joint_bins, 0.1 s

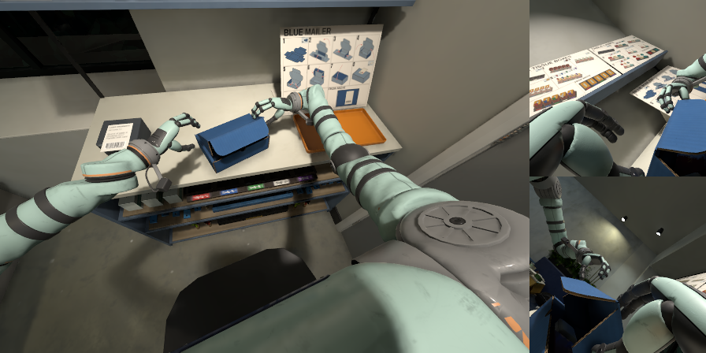R joints 51 30 4 44 154 -122 -46, 568 -208 115, 0 78 -62, 3 62 78, 44, tips 13 11 105, 18 68 105, 3 68 105. L joints 52 51 -54 117 16 -27 70, 516 8 165, 40 -58 -71, -53 48 -69, 43, tips 13 -11 104, 18 -67 105, 4 -67 105. Torso joints 224. Base. Camera 139 -27 531, 45 -23 -86, -37 -93 6

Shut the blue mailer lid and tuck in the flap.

128 128 128 127 128 128 127 140 128 128 128 128 128 128 128 128 128 137 114 130 134 151 73 148 137 128 128 128 128 128 128 128 128 128 129 128 128 128
